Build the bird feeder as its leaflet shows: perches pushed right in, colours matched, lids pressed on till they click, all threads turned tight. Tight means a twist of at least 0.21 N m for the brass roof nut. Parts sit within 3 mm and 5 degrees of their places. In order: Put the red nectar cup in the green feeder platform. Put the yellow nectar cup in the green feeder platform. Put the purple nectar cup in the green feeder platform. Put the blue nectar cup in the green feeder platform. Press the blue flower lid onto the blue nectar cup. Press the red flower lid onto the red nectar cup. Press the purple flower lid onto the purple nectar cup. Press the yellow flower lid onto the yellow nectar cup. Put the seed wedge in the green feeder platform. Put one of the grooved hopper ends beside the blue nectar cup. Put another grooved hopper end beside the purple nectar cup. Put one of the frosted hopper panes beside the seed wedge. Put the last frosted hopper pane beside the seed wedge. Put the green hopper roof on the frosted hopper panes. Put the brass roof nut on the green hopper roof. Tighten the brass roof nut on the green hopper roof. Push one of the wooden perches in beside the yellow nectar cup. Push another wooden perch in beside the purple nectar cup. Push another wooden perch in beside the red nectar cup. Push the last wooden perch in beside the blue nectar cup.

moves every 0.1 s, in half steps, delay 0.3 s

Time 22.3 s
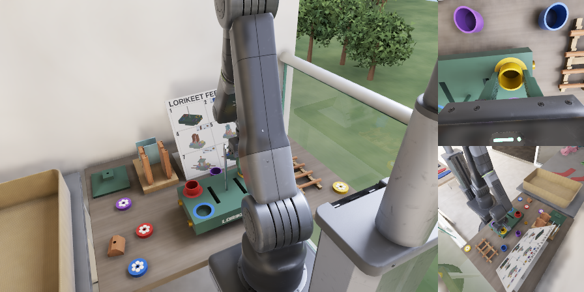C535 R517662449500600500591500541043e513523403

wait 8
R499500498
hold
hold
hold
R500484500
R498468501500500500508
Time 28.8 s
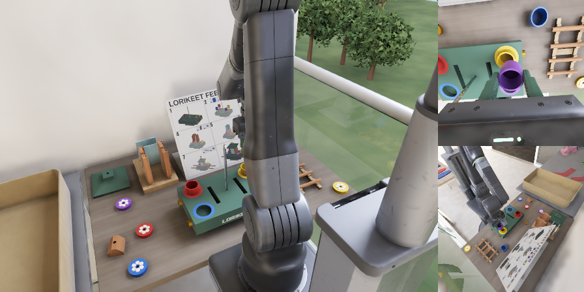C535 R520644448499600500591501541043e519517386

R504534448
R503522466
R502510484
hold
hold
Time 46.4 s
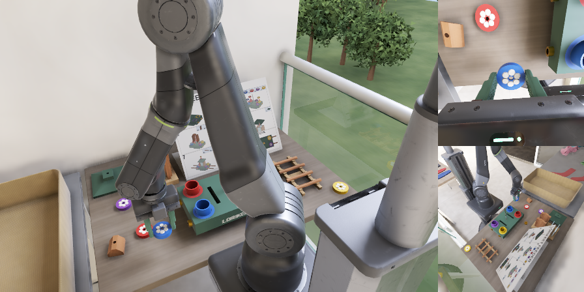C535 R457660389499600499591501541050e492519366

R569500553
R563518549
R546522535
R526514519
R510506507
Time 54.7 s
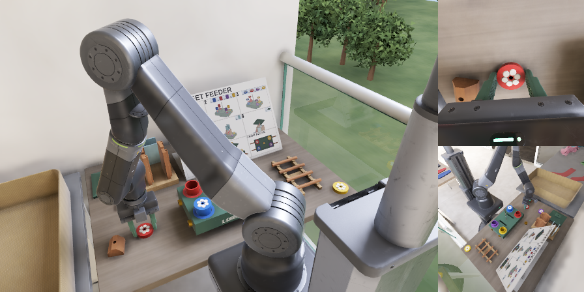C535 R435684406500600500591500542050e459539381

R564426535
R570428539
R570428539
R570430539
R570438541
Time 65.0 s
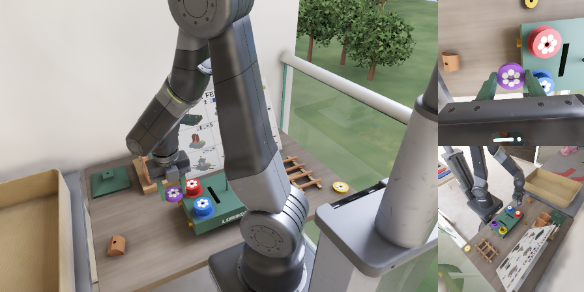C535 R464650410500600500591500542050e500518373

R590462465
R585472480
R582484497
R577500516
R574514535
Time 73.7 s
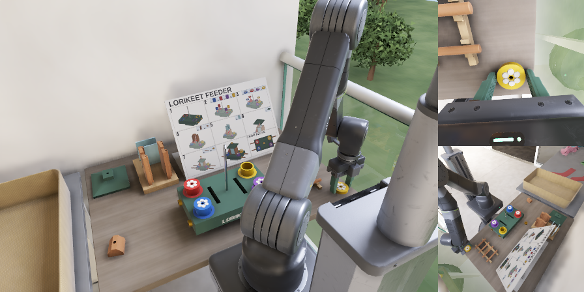C535 R596684445500600500591500542050e563542422

R499500498500500500490
hold
hold
hold
hold
R496476500
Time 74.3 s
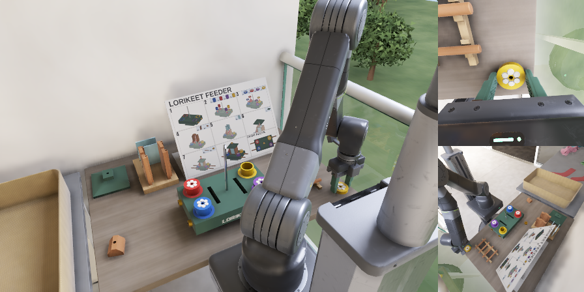C535 R596684445500600500591500542050e563542422

R487454499
R456444500
R422444501
R401446504
R398448506
R397450504
R397448504
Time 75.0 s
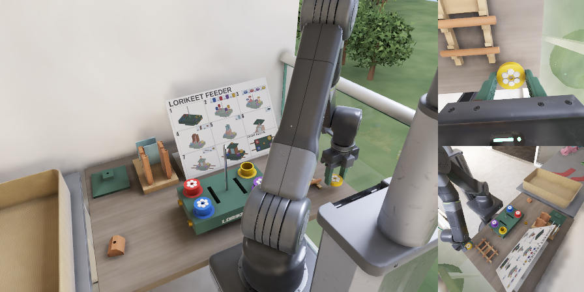C535 R587673446500600500591500542050e554533416

R397448504
R397450504
R397452504
R397454504
R395470504
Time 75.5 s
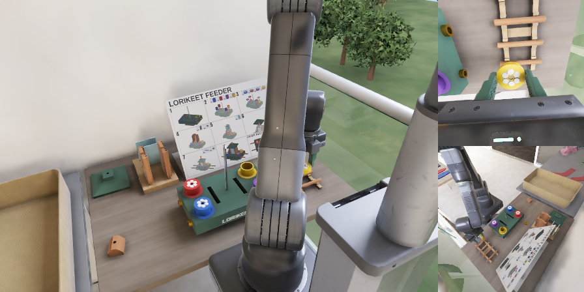C535 R560659447500600500591500542050e534523404

R395488504
R398508506
R408520503
R432520504
R457512501
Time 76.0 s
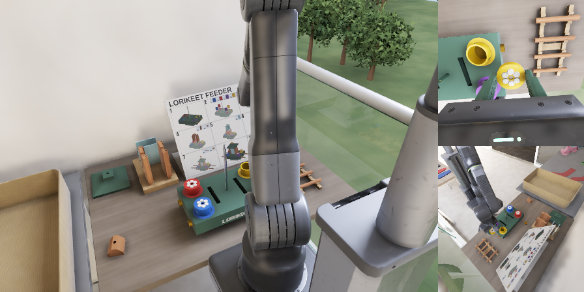C535 R532650448501600500591500542050e522519392

R480506500
hold
hold
hold
hold
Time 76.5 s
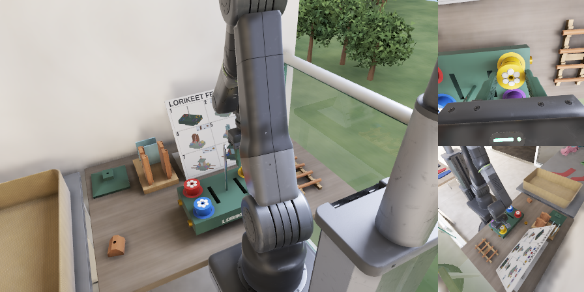C535 R517654449500600500591500542050e515520395

hold
hold
R502500499
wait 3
R500506500
R500514500
R499520498
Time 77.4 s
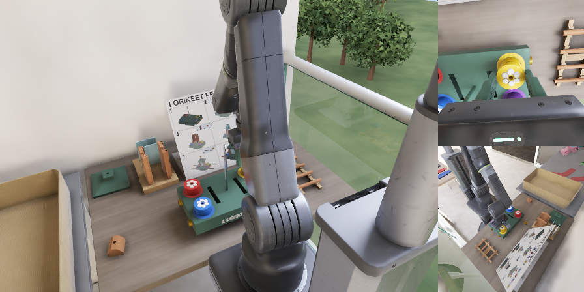C535 R517654449500600500591500542050e515520396

R501520497
R501522497
R500520500
R499512498
hold
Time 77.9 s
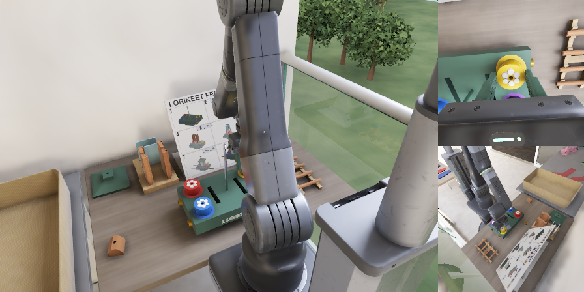C535 R517659449500600500591500542050e514522399

hold
R499504498498500501514
R499500498
hold
hold
R502498499
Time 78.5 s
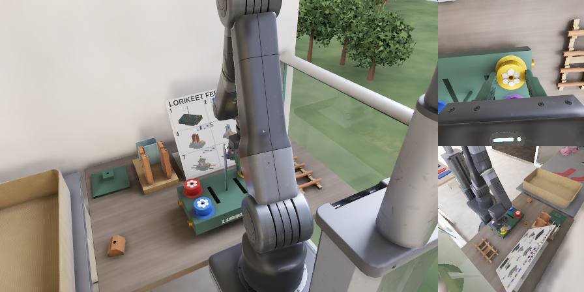C535 R517660449500600500591500542050e514522401

hold
hold
hold
hold
hold
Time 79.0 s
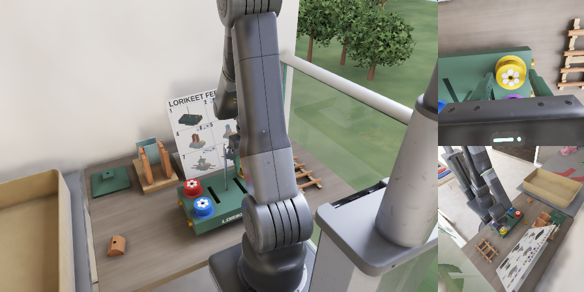C535 R517660449499600499591501542064e514522401

R499480498
R493464494499500498500
R464458477494502496500
R431464458484504494500
R411470447480506494500
R406474445479508492500
R403474442479508492500
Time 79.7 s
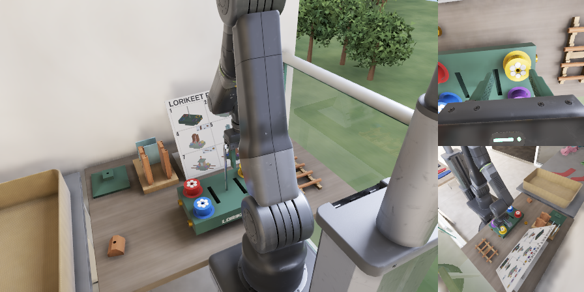C535 R512653446501600496591500541064e514520394

R403474442477506493500
R403476442478506494500
R403480442478508494500
R404488441478508494500
R405500443475506493500
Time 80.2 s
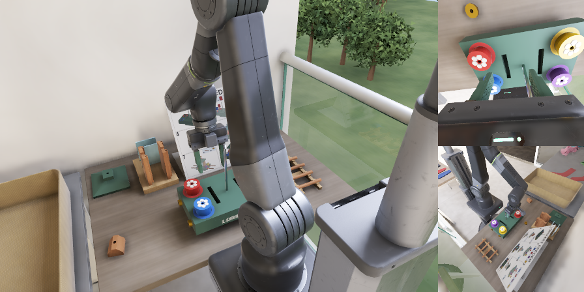C535 R487645431509597477594500535064e506519388

R406514445476506495500
R409528446476508495500
R411538447476508495500
R412546449476508495500
R412550449477508497500
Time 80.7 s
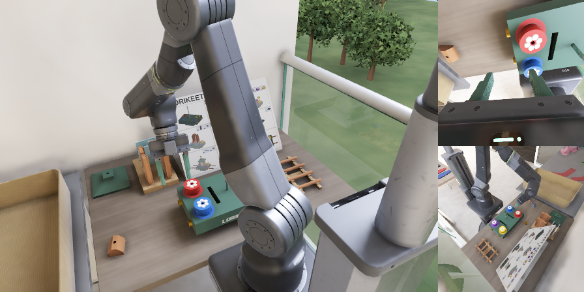C535 R464645418513591460595500530064e492523389

R411552447477508497500
R412552449479508496500
R414552448479508496500
R418548453479506496500
R427542458479506496500
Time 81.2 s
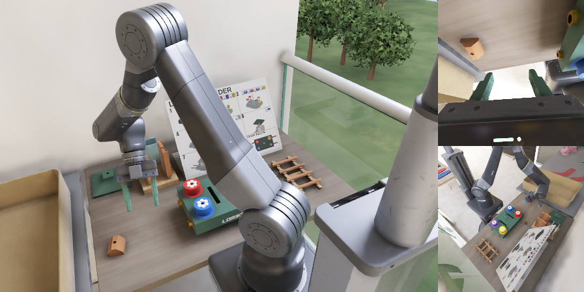C535 R437658402514578440597500523064e470536396

R447532469484506498500
R467520480491504500500
R485508491
R497502497
hold
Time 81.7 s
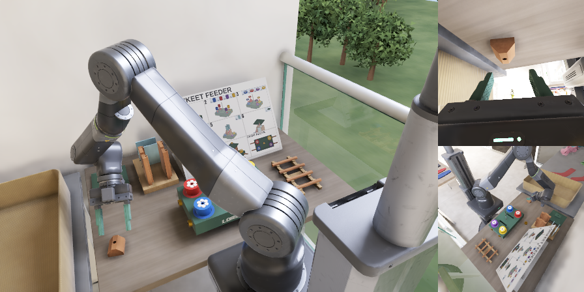C535 R419668392514567427598499518064e452552399

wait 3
R504498498
hold
R504498500
hold
hold
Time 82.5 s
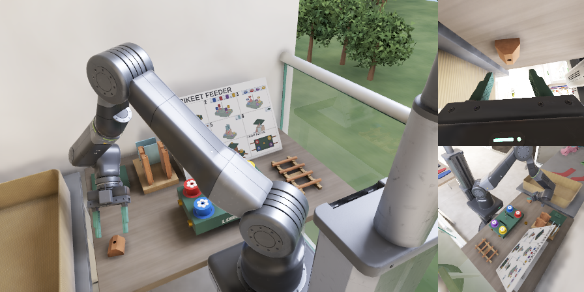C535 R417669391513566426598500518064e451554399

R501506497
R500518496
R501536497
R502548499
R502548499
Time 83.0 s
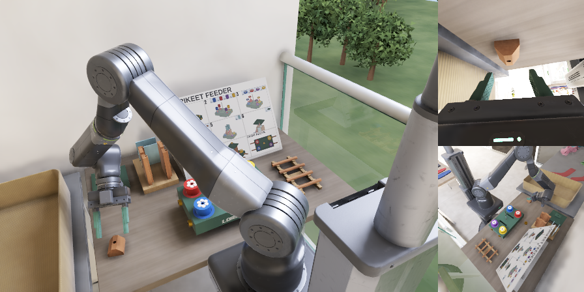C535 R418670391513566426598500518064e451554399

R502538499
R502520499
R502506499
hold
R502498499500500500460
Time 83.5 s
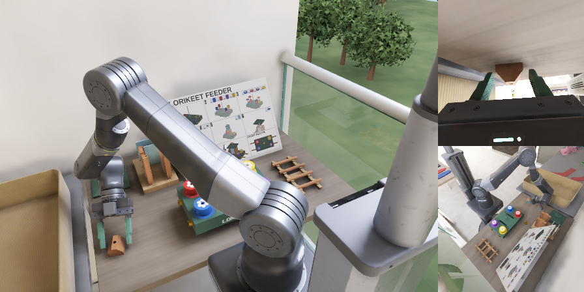C535 R417682391514566426598500518064e445562401

R502498499500500500460
R502498499500500500460
R502498499500500500460
R502498499500500500460
R502498499501500502490
R504498498501500502490
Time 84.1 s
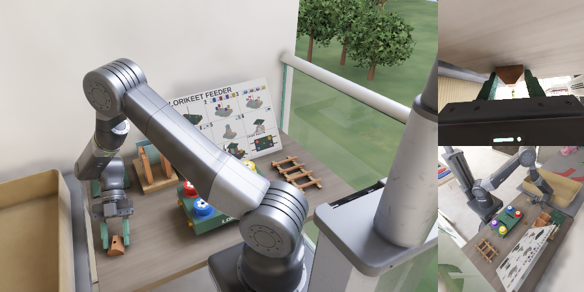C535 R417682391514566426598500518043e445562401

R504498498500500500490
hold
hold
hold
hold
R503476501
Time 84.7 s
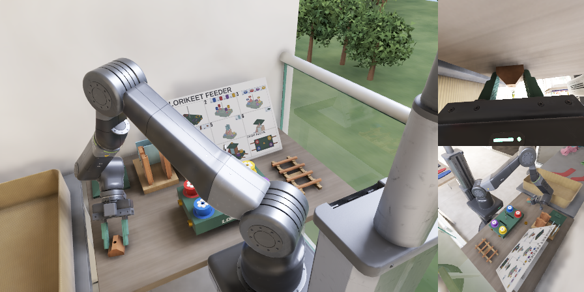C535 R417682391514566426598500518043e445562401

R508452503500504500500
R531434511500514500500
R555426520500526500500
R568420525498532501500
R571420528498534501500
R569422529500534500500
R569422529500534500500
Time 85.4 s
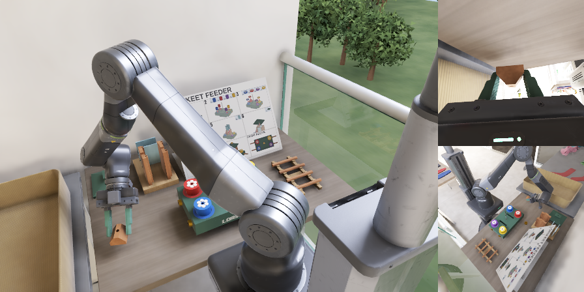C535 R421672392508566426599500511043e455551402

R571422528499534498500
R571422528499534498500
R571424528500534500500
R572424530500534500500
R570422530500532500500
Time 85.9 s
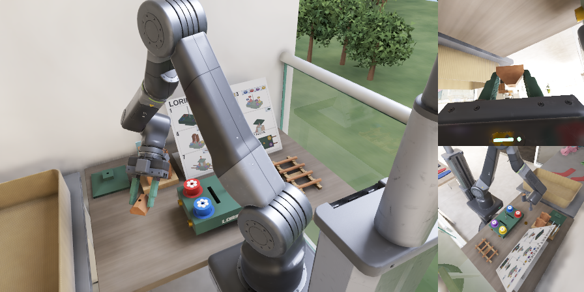C535 R442648401481566427597500475043e482531401

R570422530500532500500
R570424530500534500500
R570426530499534498500
R573432531499534498500
R576444534500534500500
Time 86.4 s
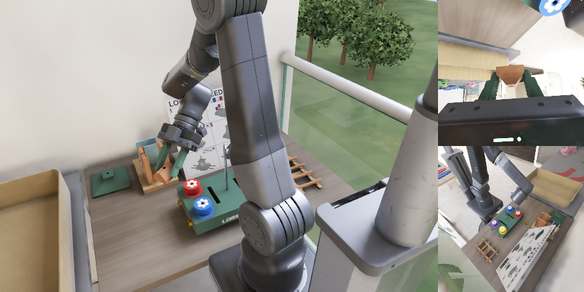C535 R461628410459566437584500445043e508519388

R581466536498534501500
R585488539498532501500
R583508540500532500500
R578520538501528497500
R558520527499520498500
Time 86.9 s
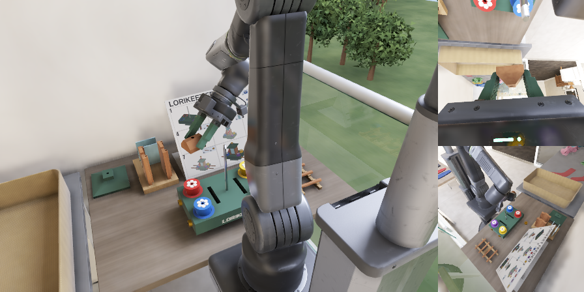C535 R481612419441566454562500421043e522514373

R536514517500512500500
R517506508502506499500
hold
hold
hold
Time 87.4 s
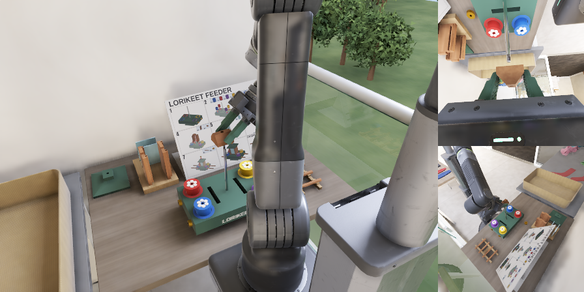C535 R499615427432566468543500410043e526515376

hold
hold
R497500499
R496502500
hold
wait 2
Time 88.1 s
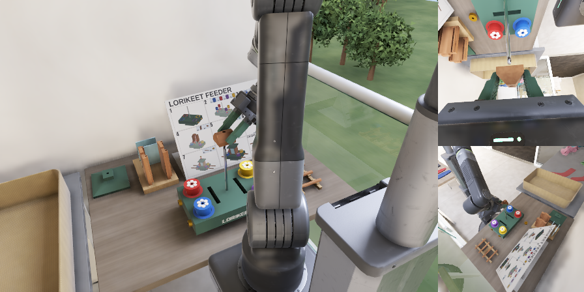C535 R499615428432566469542500409043e526515376

R501506497
R503514497
R504518498
R502518499
R500512500
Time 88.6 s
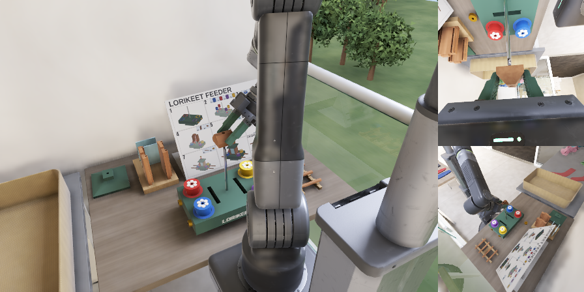C535 R499616427432566469542500409043e526515377

hold
hold
hold
R499492498
R499478498
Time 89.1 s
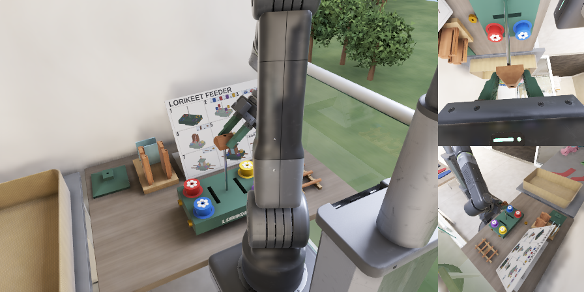C535 R499618427431565468542501409044e526515380

R497478499
hold
hold
hold
R499508498500500496500
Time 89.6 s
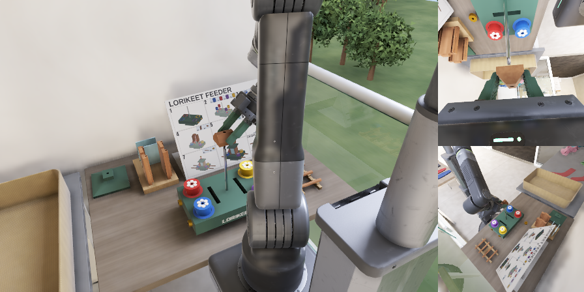C535 R499615427432566469542500409043e526515376

R500516500503500492500
R500520500
R499520498501500497500
hold
R501504497
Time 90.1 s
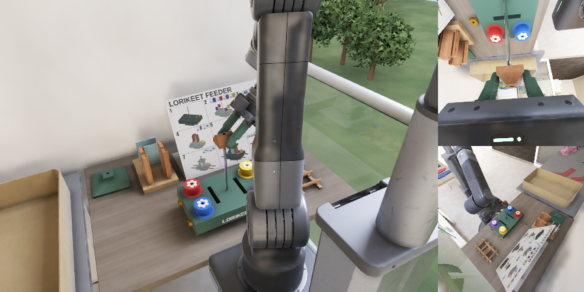C535 R499617428434569469542500409043e526515376

R501500497
hold
R501502497
R501512497
R501526497
R499544498
R499562498
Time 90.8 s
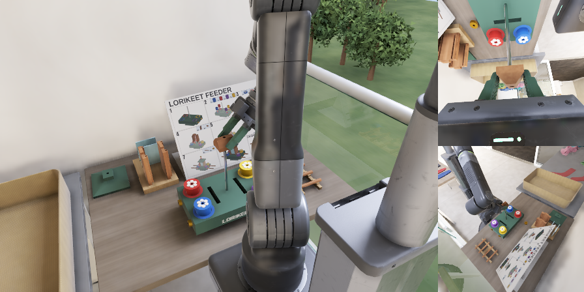C535 R499620428434569470542500409043e526515378

R501568497
R501566497
R501566497
R501566497
R501566497
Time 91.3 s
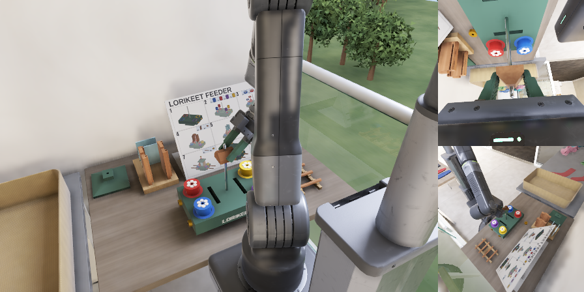C535 R499632428434569469542499409043e526518390

R501566497
R501566497
R501564497
R501552497
R501536497
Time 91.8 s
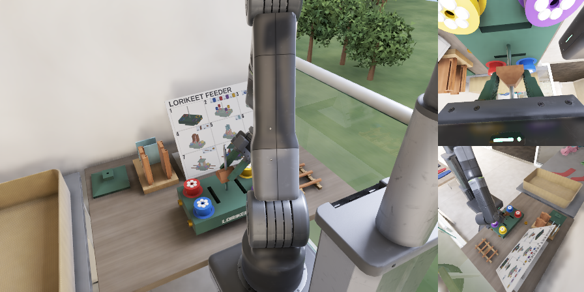C535 R499650428434569469542499409043e526525408

R501518497
hold
hold
R498500496500500500514
hold
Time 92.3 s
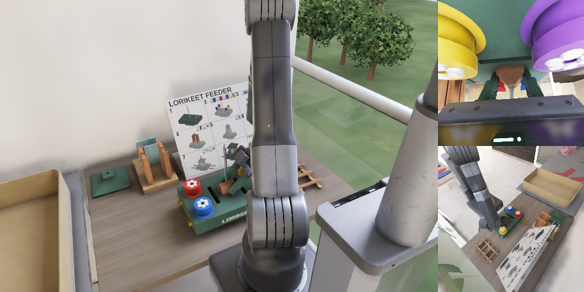C535 R499662428434569469542499409043e526532420

hold
R499500498
hold
hold
R507482501
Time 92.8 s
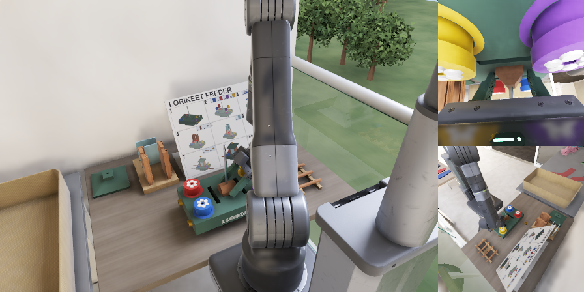C535 R499662428434569469542499409057e526532420

R514462507500498500478
R525444517503492497500
R533436529506482493500
R529444546511466486500
R512458558517452484500
R469474555524446485500
R429488548528446490500
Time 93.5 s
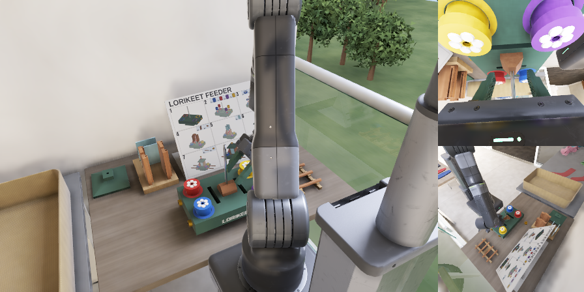C535 R503654431437571468546500411057e527526411

R407494543531446491500
R403494542532446493500
R403492542530446493500
R404492544530446493500
R404494546533446495500
